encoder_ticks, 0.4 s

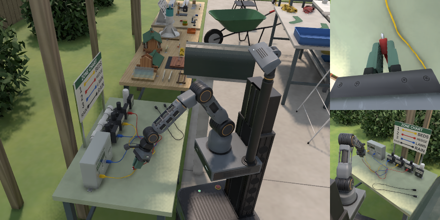R joints -12 26 103 9 23 -10, 586 124 915, 44 15 -89, 26 -96 -4, 13. Torso joints 439. Base. Camera 753 1290 2061, -21 -80 -56, -97 25 2
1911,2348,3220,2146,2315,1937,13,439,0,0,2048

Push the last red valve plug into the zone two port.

1884,2425,3102,1918,2364,2347,0,439,0,0,2048
